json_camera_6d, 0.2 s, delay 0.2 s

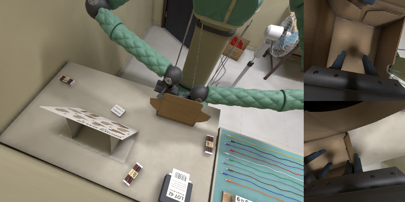R 53 -16 908, -21 48 85, -93 -37 -2, 2. L 154 48 956, -38 40 83, 31 -79 52, 51. Base. Camera 1641, 5 -53 -84
{"right": {"position": [0.053, -0.016, 0.908], "rotation": [-0.310, 0.794, -0.523, -0.927, -0.375, -0.019], "gripper": 0.002}, "left": {"position": [0.154, 0.048, 0.956], "rotation": [-0.871, -0.459, -0.174, 0.313, -0.793, 0.522], "gripper": 0.051}, "base": [0.000, 0.000, 0.000]}

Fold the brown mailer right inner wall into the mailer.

{"right": {"position": [-0.004, -0.045, 0.889], "rotation": [-0.309, 0.786, -0.535, -0.947, -0.304, 0.102], "gripper": 0.045}, "left": {"position": [0.154, 0.053, 0.964], "rotation": [-0.875, -0.454, -0.169, 0.310, -0.793, 0.524], "gripper": 0.051}, "base": [0.000, 0.000, 0.000]}
